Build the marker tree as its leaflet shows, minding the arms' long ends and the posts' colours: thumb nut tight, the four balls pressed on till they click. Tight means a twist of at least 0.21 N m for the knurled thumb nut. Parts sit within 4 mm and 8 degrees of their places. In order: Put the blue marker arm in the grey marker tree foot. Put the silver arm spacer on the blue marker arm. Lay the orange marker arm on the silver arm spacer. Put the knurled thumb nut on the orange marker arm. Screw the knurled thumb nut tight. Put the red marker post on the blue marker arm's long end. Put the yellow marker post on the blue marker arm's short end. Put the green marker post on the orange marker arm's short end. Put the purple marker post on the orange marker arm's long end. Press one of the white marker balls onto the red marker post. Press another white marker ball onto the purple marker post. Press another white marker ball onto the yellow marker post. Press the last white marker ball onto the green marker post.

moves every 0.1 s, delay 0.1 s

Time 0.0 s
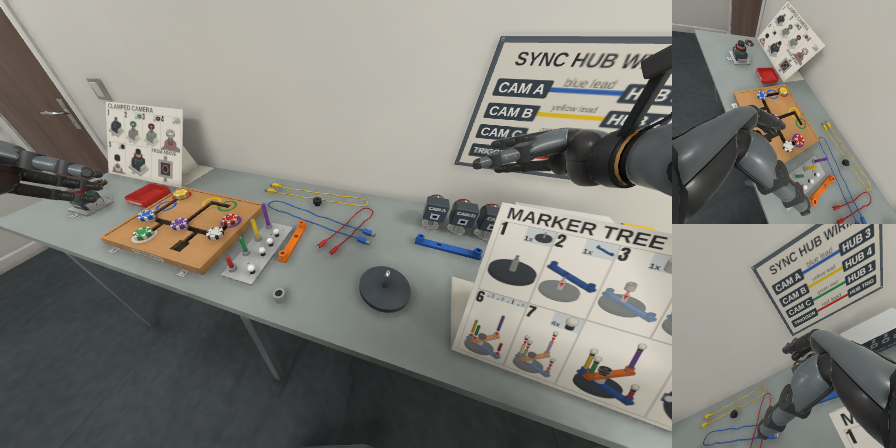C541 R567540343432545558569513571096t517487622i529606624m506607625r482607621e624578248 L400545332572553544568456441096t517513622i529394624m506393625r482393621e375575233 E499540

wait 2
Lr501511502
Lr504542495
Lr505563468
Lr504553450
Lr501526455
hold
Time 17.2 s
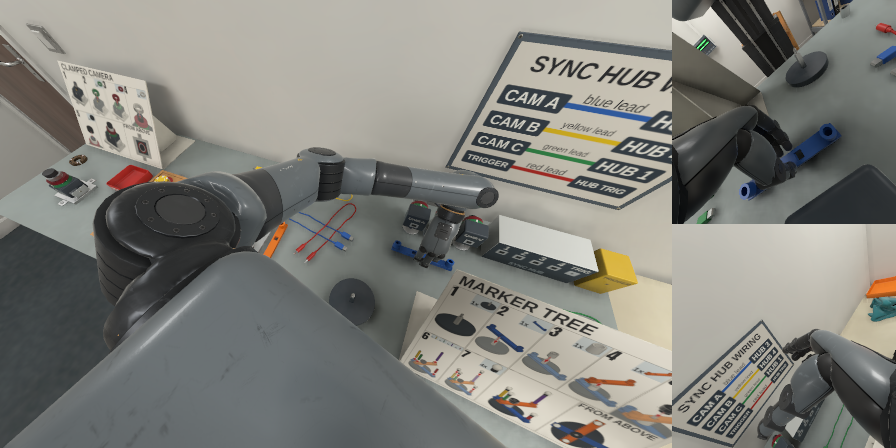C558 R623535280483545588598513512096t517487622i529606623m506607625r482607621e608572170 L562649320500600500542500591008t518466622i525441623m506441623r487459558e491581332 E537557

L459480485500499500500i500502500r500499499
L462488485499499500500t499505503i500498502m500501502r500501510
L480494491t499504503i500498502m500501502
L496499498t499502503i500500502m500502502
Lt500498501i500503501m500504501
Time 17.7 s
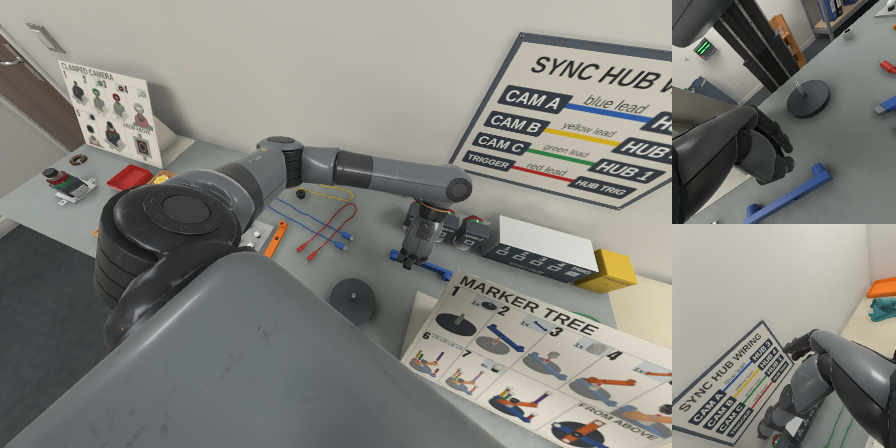C558 R623534280483545588598512512096t517487622i529606623m506607625r482607621e609572170 L547639314501600500540499592005t517465623i525442624m506445624r487460566e474580339 E537557

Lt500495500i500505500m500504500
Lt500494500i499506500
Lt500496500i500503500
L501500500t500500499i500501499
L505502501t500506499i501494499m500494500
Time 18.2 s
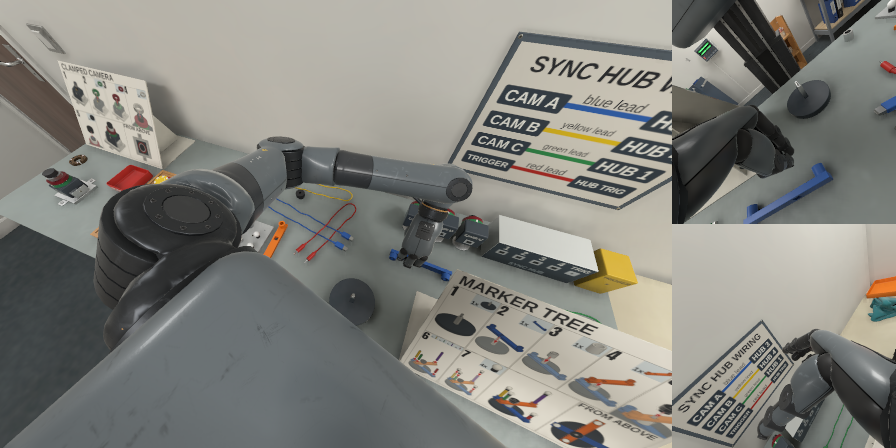C558 R623535280483545588598513512096t517487622i529606623m506607625r482607621e609572170 L547639314500600500540500591000t517460624i524447626m506449625r487459567e473580339 E537557

L510504501t500513500i501487501m500485501
L514505502t500517500i501485500m500482500
L515506503500501500500i501486500m500485500
L517507503
L519508503
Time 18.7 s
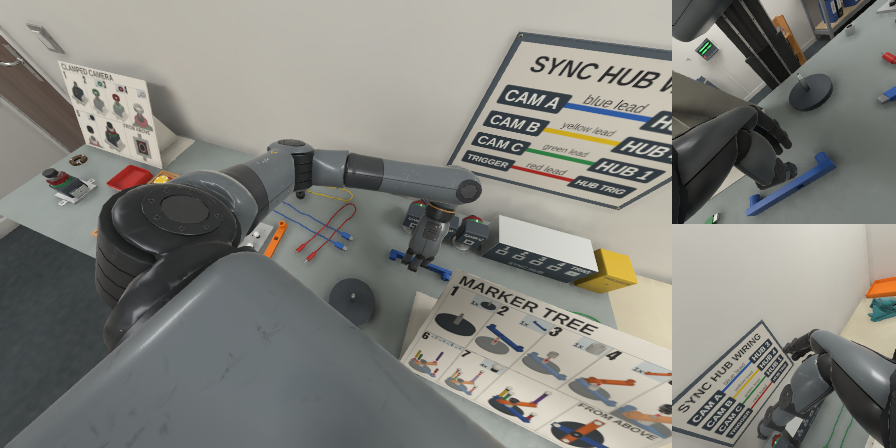C558 R623535280483545588598513512096t517487622i529606623m506607625r482607621e609572170 L552641315500600500541500591026t517475623i525433625m506432625r487459567e479581337 E537557

L520508503
L519509503501501499500
L515511502
L510512502
L505513501
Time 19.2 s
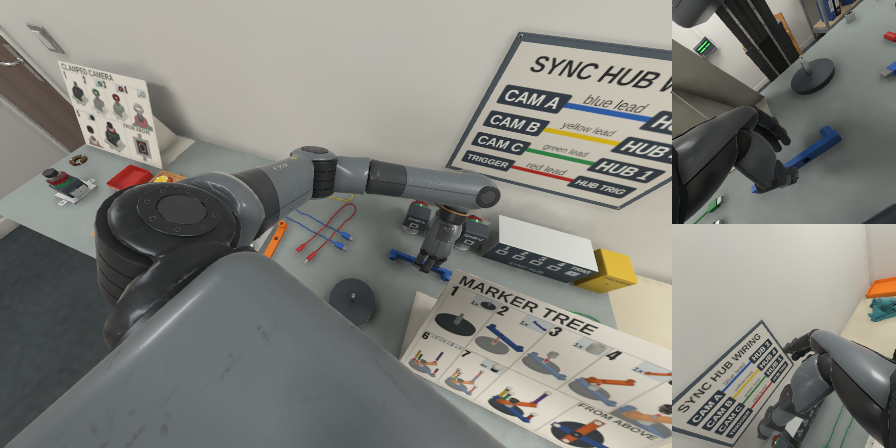C558 R623535280483545588598513512096t517487622i529606623m506607625r482607621e609572170 L562647316500600500542500591033t517478623i526428625m506428625r487459567e490582333 E537557

L501512501
L500509501
L500506502
L501504503
L502501504
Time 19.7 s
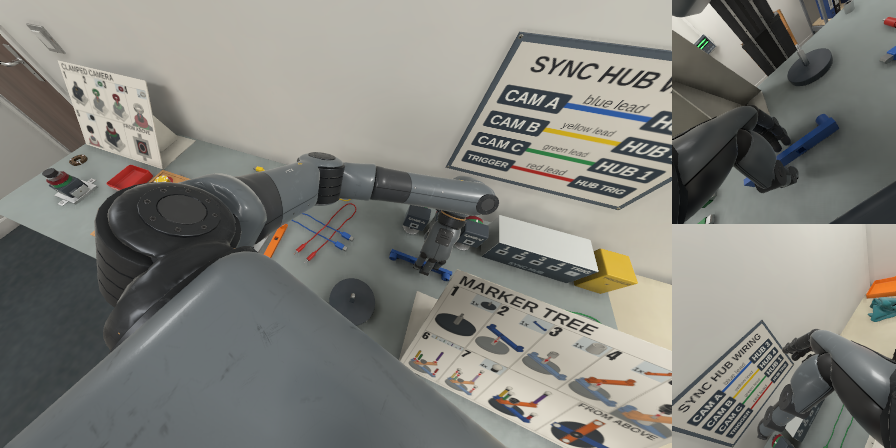C558 R623535280483545588598513512096t517487622i529606623m506607625r482607621e609572170 L563652317500600500542500591033t517478623i526428625m506428625r487459567e492583330 E537557

L503498505
L502497505
L502498505
L502498505
L502498504
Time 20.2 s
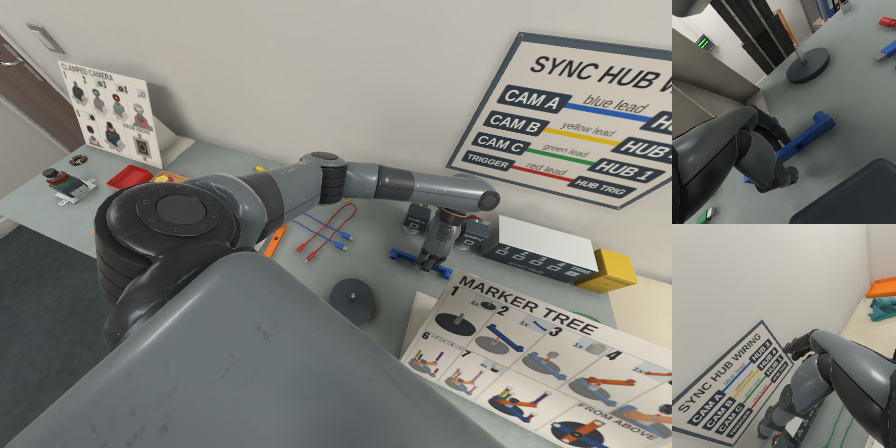C558 R623535280483545588598513512096t517487622i529606623m506607625r482607621e609572170 L565652320501600500542500591033t517478623i526428625m506428625r487459567e494582330 E537557

L502499504
L502499505
L501499505
hold
hold
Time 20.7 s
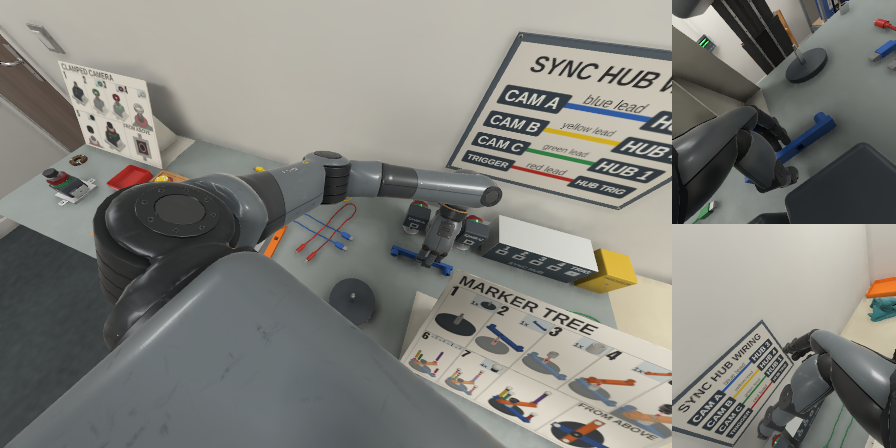C558 R623535280483545588598513512096t517487622i529606623m506607625r482607621e609572170 L565651322500600500542500591033t517478623i526428625m506428625r487459567e495582330 E537557

L498496495
L496493490
L494494487
L494496486
L494498486
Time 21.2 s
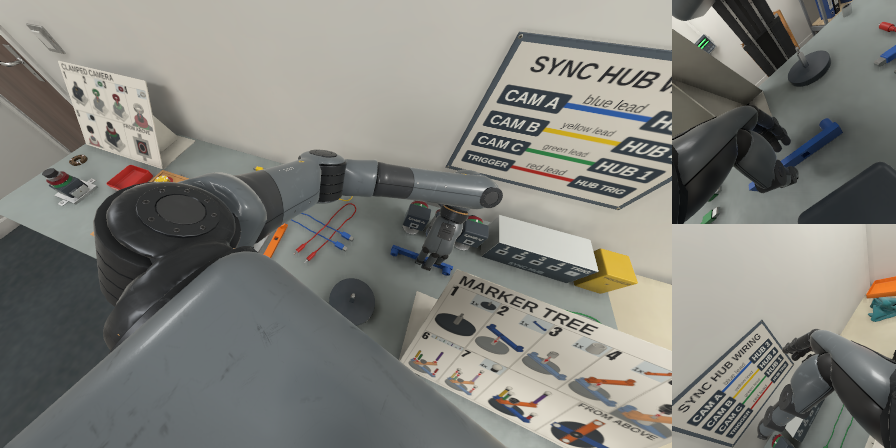C558 R623535280483545588598513512096t517487622i529606623m506607625r482607621e609572170 L564649318501600500542499591033t517478623i526428625m506428625r487459567e492582331 E537557

L494499487e494500503
L496501491
L499502496
L499504499
L500503500
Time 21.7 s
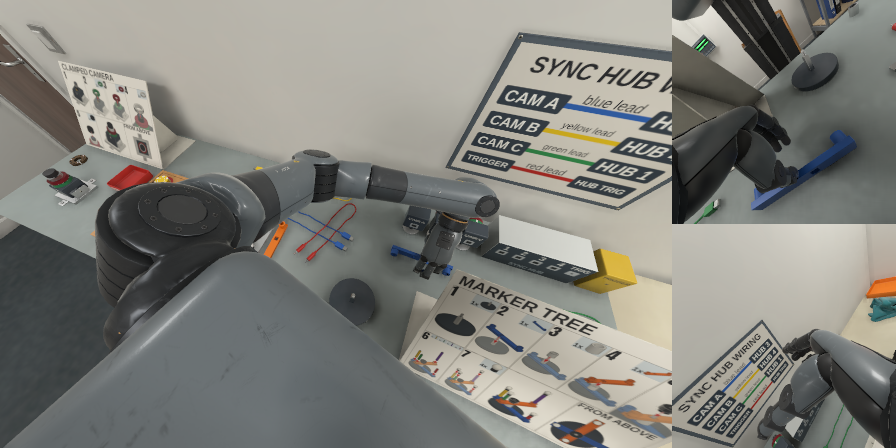C558 R623535280483545588598513512096t517487622i529606623m506607625r482607621e609573170 L562649313501600500542500591033t517478623i526428625m506428625r487459567e490583332 E537557

hold
Lt500500501
L499503501
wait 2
L500503502499500501500
L501503503
L501503504
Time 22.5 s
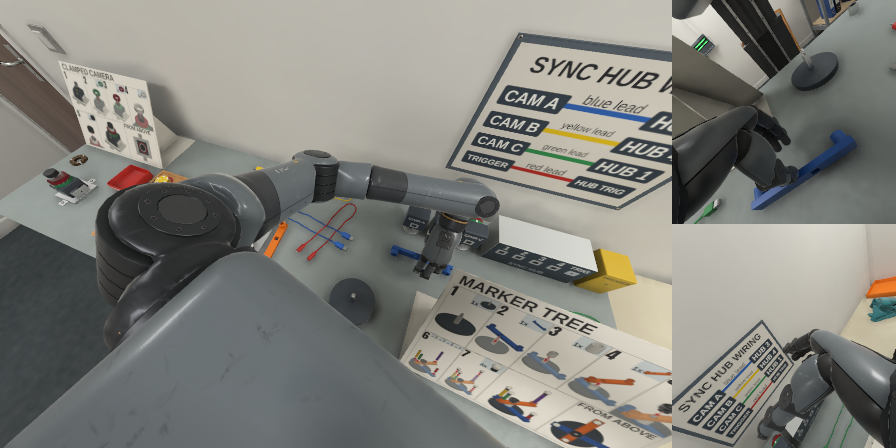C558 R623535280483545588598512512096t517487622i529606623m506607625r482607621e609573171 L562649313501600501542499591032t516477624i526428625m506428625r487459567e490583332 E537557

L501503505
L501503505t501502500
L502502505t501502500
L502502505
L502501505
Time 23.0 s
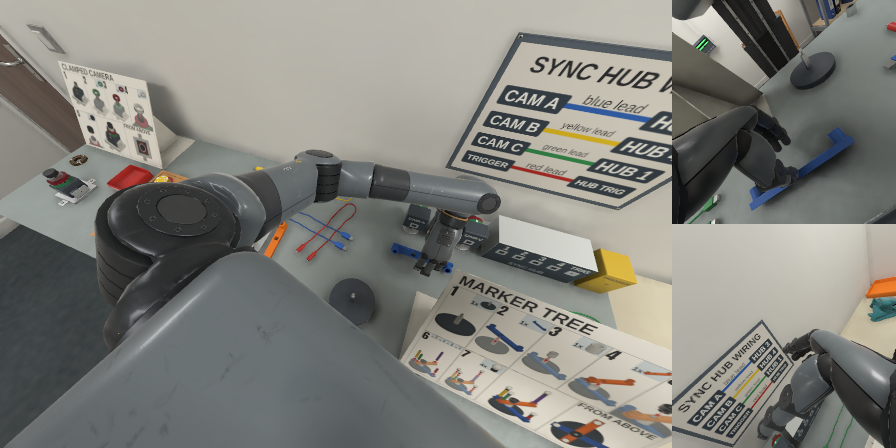C558 R623535280483545588598513512096t517487622i529606623m506607625r482607621e609573170 L563649315500600500542500591034t517479624i526428625m506428625r487459567e491582332 E537557

L501501505
L501501504t501499500
L501500504
L501500503t500499500
L501500501
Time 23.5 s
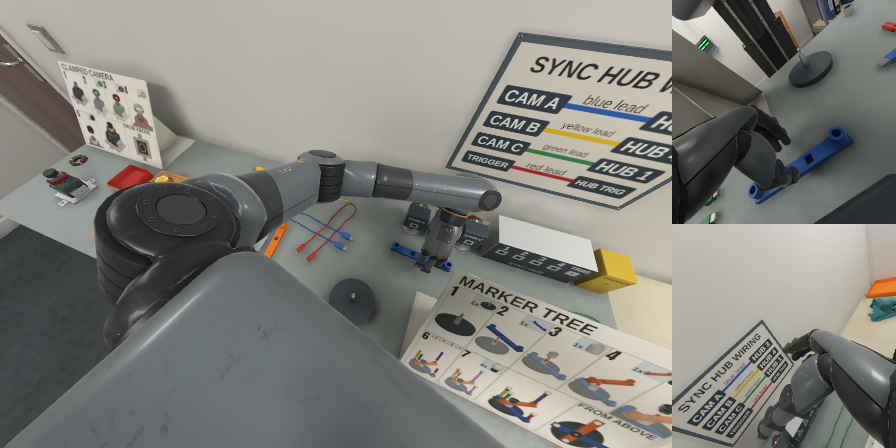C558 R623535280483545588598513512096t517487622i529606623m506607625r482607621e609573170 L564650318500600500542500591034t517479624i526428625m506428625r487459567e493582331 E537557

hold
hold
hold
L498505505t499503500i500497500m500497500
L496511508
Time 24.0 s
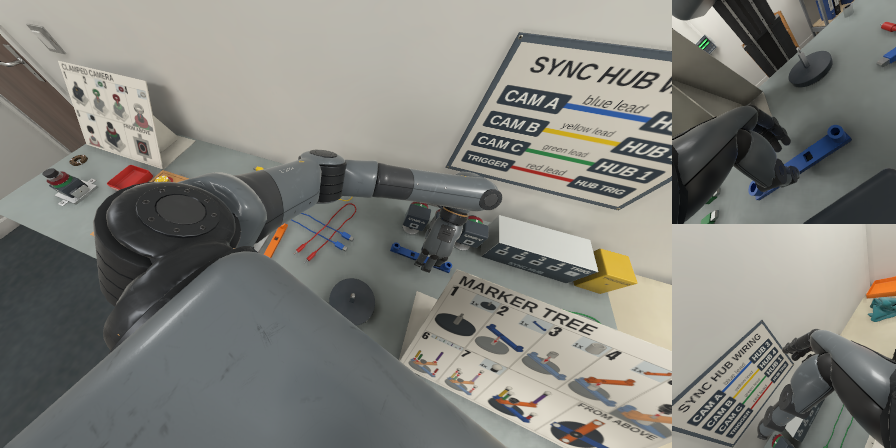C558 R623535280483545588598513512096t517487622i529606623m506607625r482607621e609573170 L564650318500600500542500591033t517478624i526428625m506428625r487459567e493582331 E537557

L497513506i500498500
L499511502t500501500
L500507500
hold
hold
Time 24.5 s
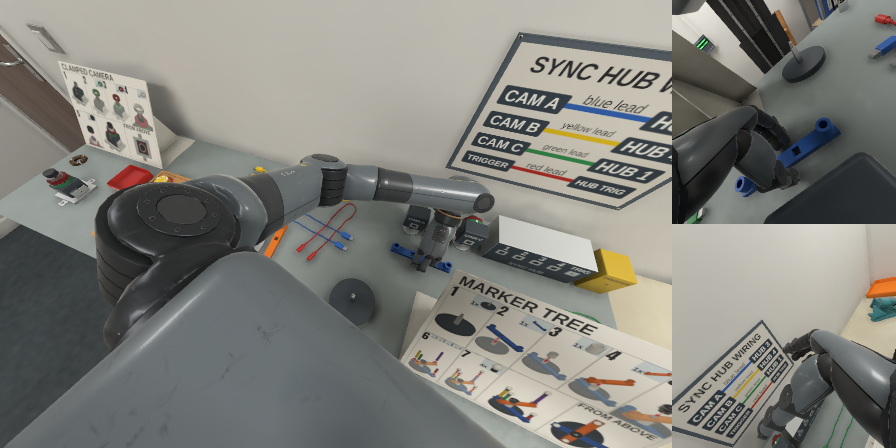C558 R623535280483545588598513512096t517487622i529606623m506607625r482607621e609573170 L563655320500600500542500591039t517481624i526426625m506426625r487459567e494583330 E537557

hold
Lt500496500i500503500m500503500
Lt500494500i500505500m500505500
Lm500505500
Lt500495500i499505500m500505500
Lt500495500i499505500m500505500
Lt500495500i499505500m500505500
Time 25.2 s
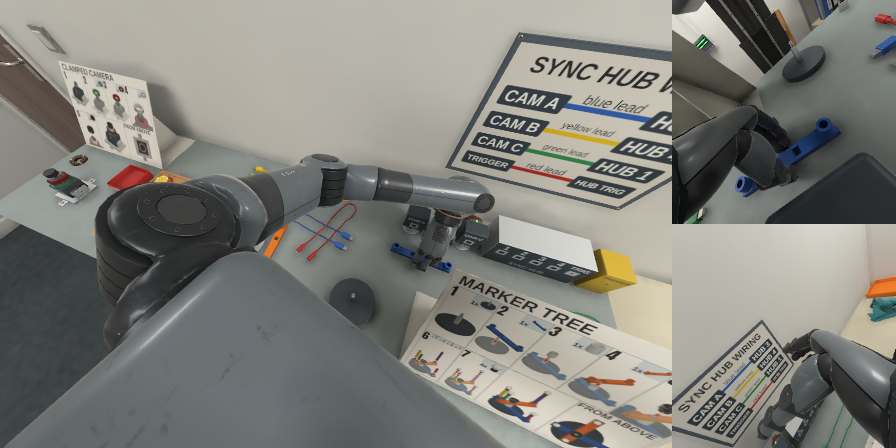C558 R623535280483545588598513512096t517487622i529606623m506607625r482607621e609573171 L563655320500600500542500591029t517476624i526430625m506431625r487459567e494583330 E537557

Lt500495500i499506500m500505500
Lt500494500i499506500m500505500
L499501500t500498500i499506500m500501500
Lt501493498i500502499m500502499r500500499
Lt501488497i500504498m500504498r500500497
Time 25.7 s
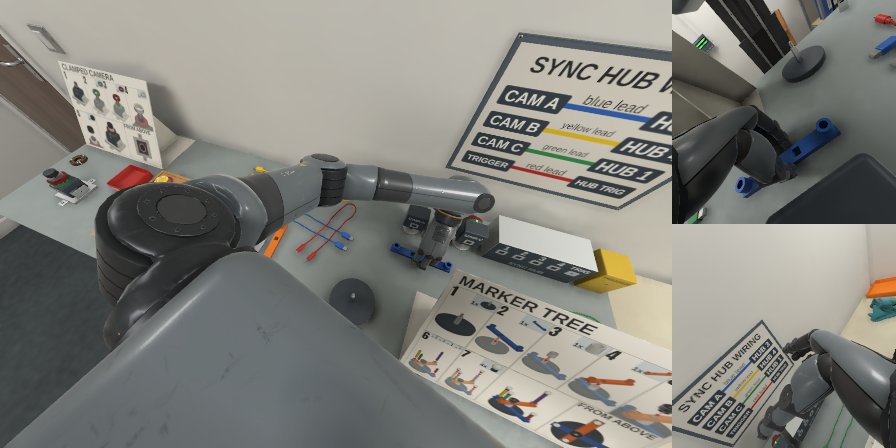C558 R623535280483545588598513512096t517487622i529606623m506607625r482607621e609573171 L563655320500600500542500591021t516474625i525437626m506436625r487459567e494583330 E537557

L500501501t502483495i500505497m500506497
Lt501485496i499507498r500500497
Lt502485496m500507497r500500497
Li499508498r500500497
Lr500500497
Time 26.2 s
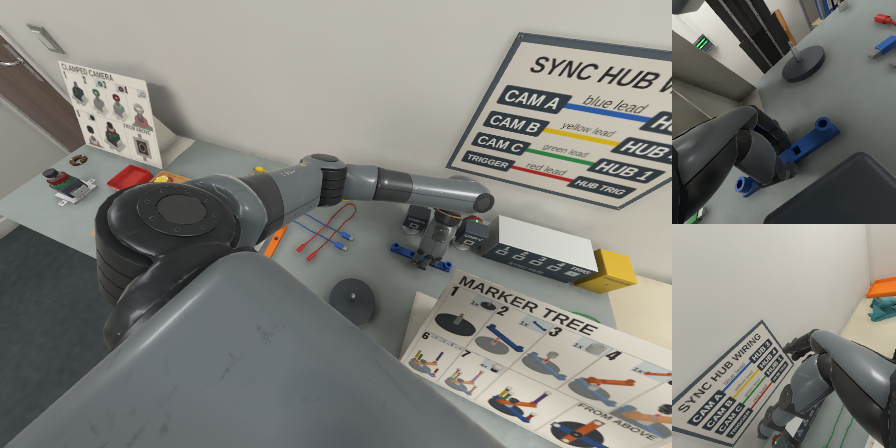C558 R623535280483545588598513512096t517487622i529606623m506607625r482607621e609573170 L563655320500600500542500591019t517472624i525436625m506436624r487459563e494583330 E537557

hold
L500498500r500500497
L500488500
L498477499
L488471495m500507498r500499498
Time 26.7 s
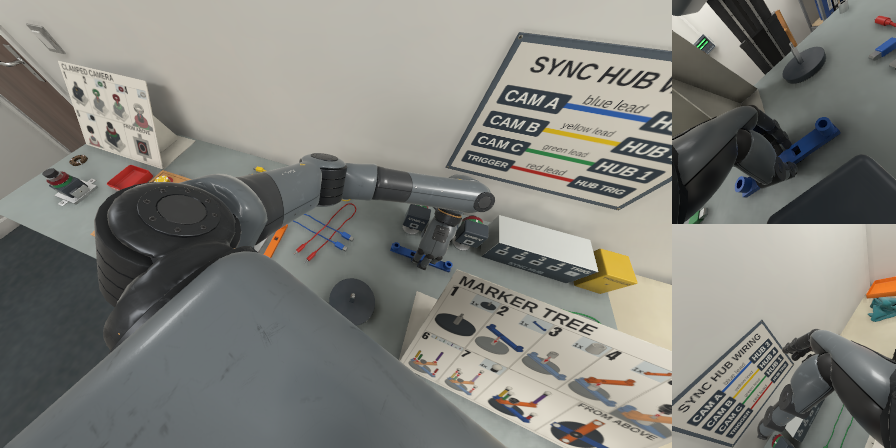C558 R623535280483545588598513512096t517487622i529606623m506607625r482607621e608573170 L563652320500600500542500591019t517472624i525436625m506436624r487459559e492582331 E537557

L477470491500499500500
L464475486500498500500
L456482482r500499499
L453486478499499501500e453498510
L454486475499498501500e455496507
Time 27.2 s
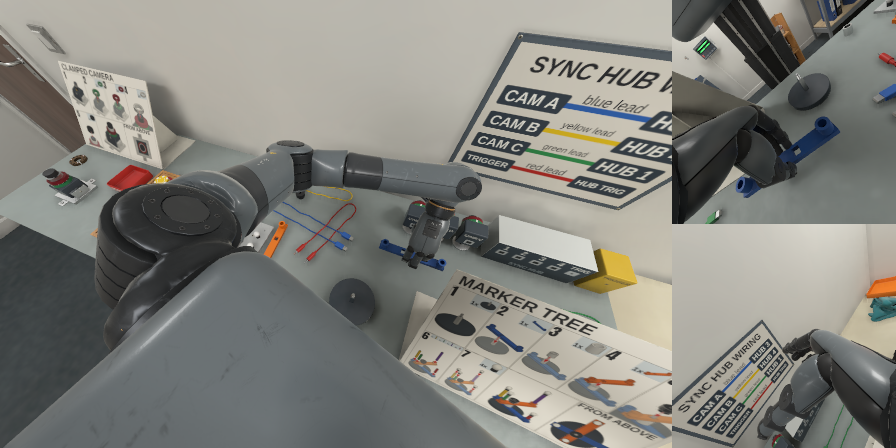C558 R623535280483545588598513512096t517487622i529606623m506607625r482607621e609573170 L549639315501600501541499591019t517472624i525436625m506436625r487458557e475581338 E537557

L457486471e458495504
L459486467499499500500
L462486464499499501500
L465486462499498501500
L469491464
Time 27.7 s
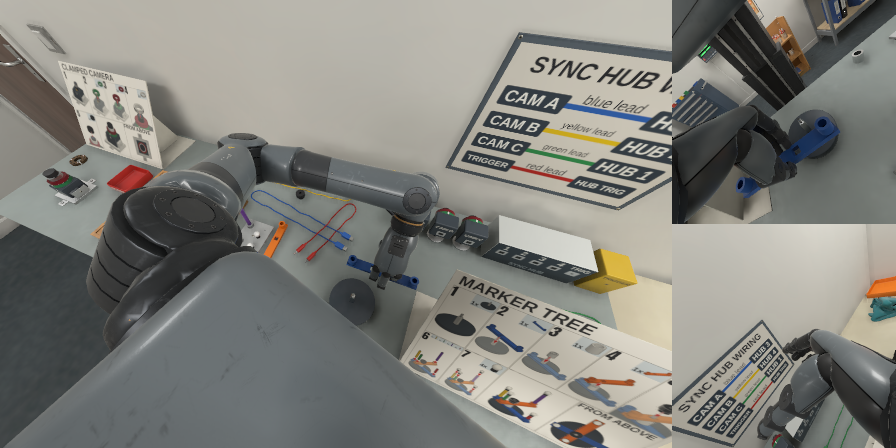C558 R623535280483545588598513512096t517487622i529606623m506607625r482607621e609573170 L526632299501600501538499592019t517472624i525436625m506436625r486458556e453579340 E537557

L474499469
L485510482499499500500
L495517494
L499514500
hold
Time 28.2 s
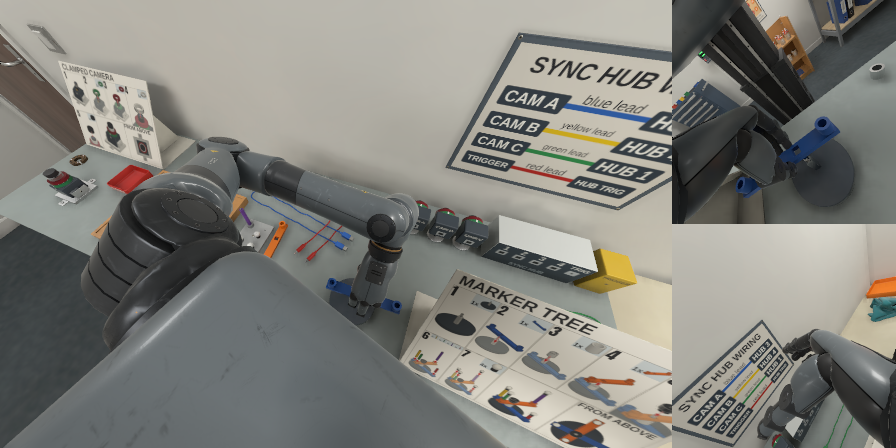C558 R623535280483545588598513512096t517487622i529606623m506607625r482607621e609573171 L515633287501600500536499593019t517472624i525436625m506436625r486458556e445580337 E537557

hold
hold
hold
L501501500499501500500
L502503501498502500500
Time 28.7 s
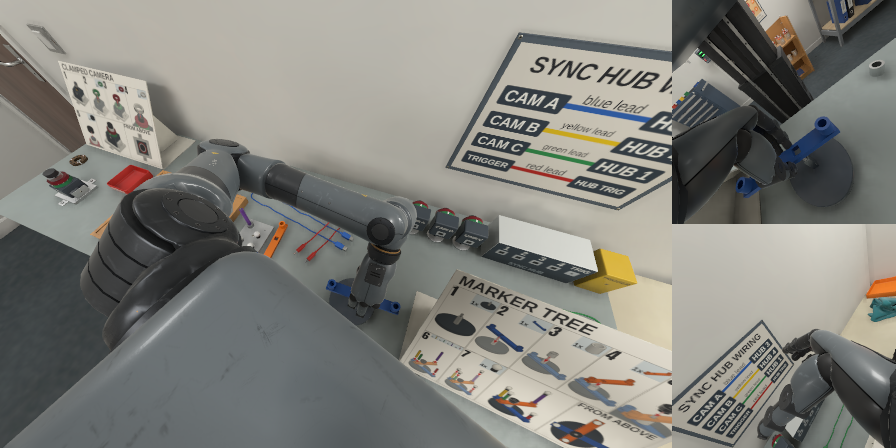C558 R623535280483545588598512512096t517487622i529606623m506607625r482607621e609573171 L515635287501600500536500593019t517472624i525436625m506436625r486458556e444581337 E537557

L501504501
L500504500
L500504499
L500505499
L499506500
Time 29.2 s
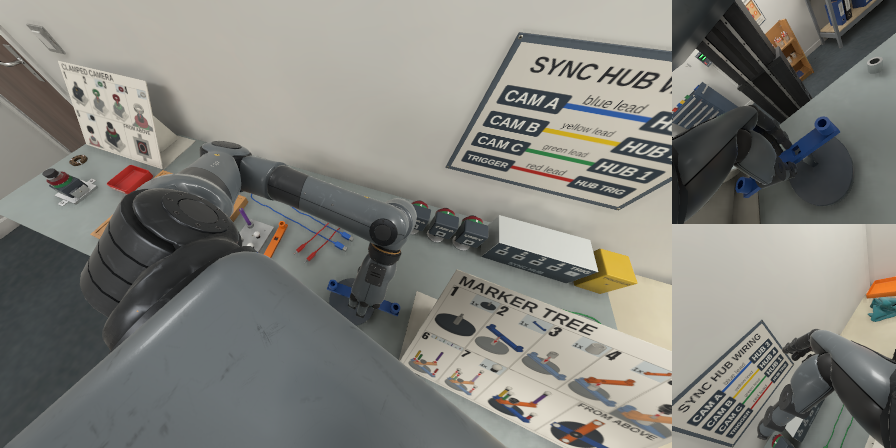C558 R623535280483545588598513512096t517487622i529606623m506607625r482607621e609573170 L516637286501600498538501593019t517472624i525436625m506436625r486458556e445582337 E537557

L499506501
L500505501
L500505500
L500505499
L500505500
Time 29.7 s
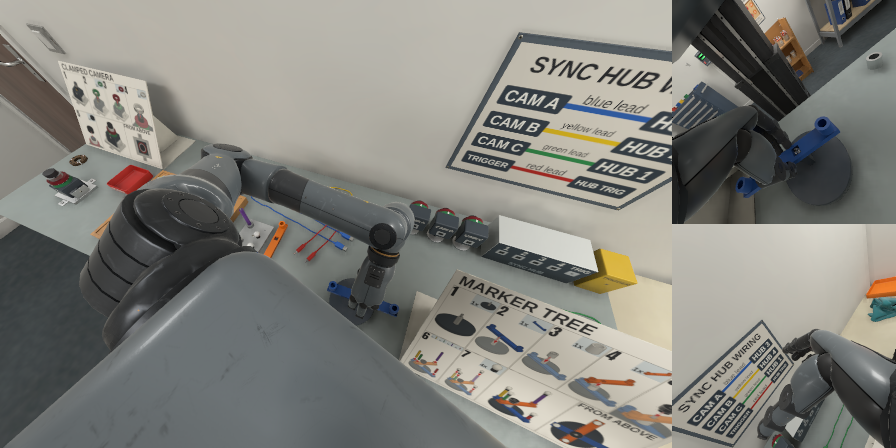C558 R623535280483545588598513512096t517487622i529606623m506607625r482607621e609573170 L515640287501600498538501593019t517472624i525436625m506436625r486458556e445583336 E537557

L500505500
L500505500
hold
hold
L500505500
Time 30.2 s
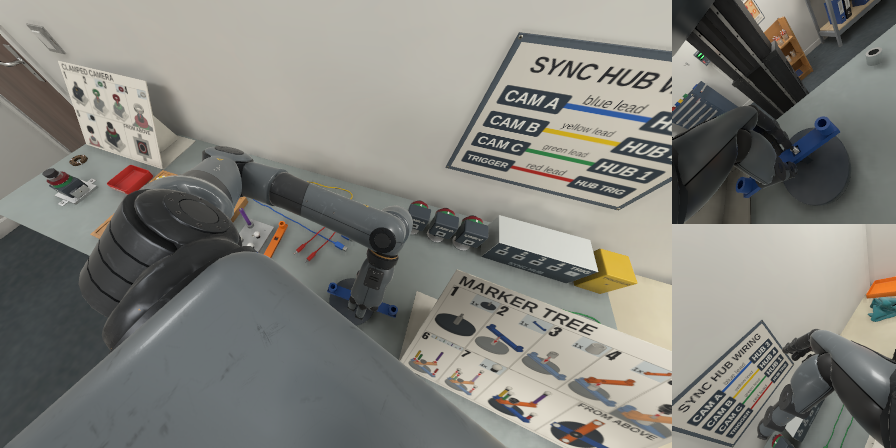C558 R623535280483545588598513512096t517487622i529606623m506607625r482607621e609573170 L515642287501600498538501593019t517472624i525436625m506436625r486458556e445584335 E537557

L499511500
L499514499
L500513500
L500513500
L499511500
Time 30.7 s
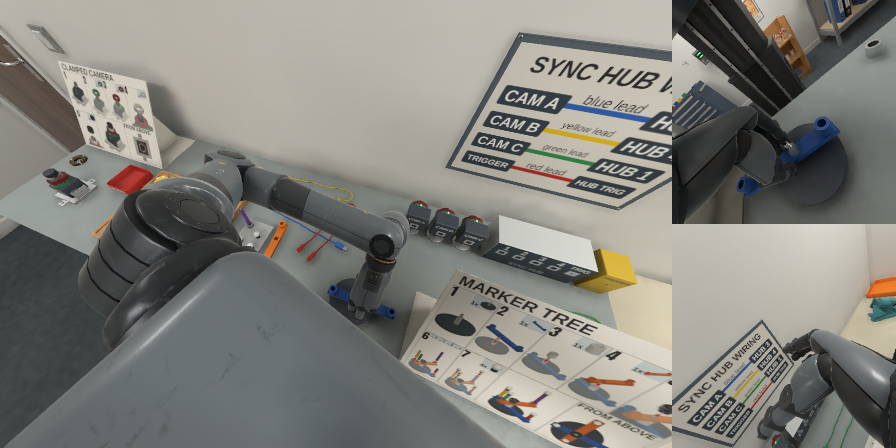C558 R623535280483545588598513512096t517487622i529606623m506607625r482607621e609573170 L515648287501600498538502593019t517472624i525436625m506436625r486458556e445586334 E537557

L499506500t501486496m500507497
L500502500
hold
hold
Lt500493498i500504499m500504498
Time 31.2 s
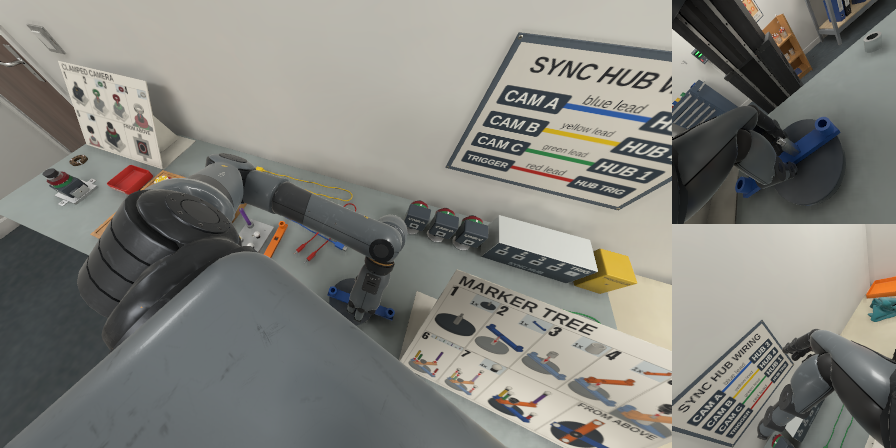C558 R623535280483545588598512512096t517487622i529606623m506607625r482607621e609573170 L515651287501600498538501593019t516472624i525437625m506437625r486458556e445587334 E537557

L500500500500499500500t501500500i500501500m500501500
Lt500501500i500499500m500499500
Lt500501500i500498500m500498500
L500499500500499500500t500502500i500497500m500497500
L500497500t500503500i500497500m500497500
